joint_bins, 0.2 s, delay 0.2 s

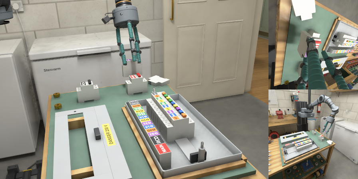R joints -13 -1 56 72 -48 71 -51, 666 20 136, 1 -42 -91, 87 -45 22, 52. Torso joints 873. Base. Camera 438 -927 428, 22 89 -40, 97 -25 -5

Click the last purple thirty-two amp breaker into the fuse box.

139 133 122 131 127 124 115 85 128 128 128 128
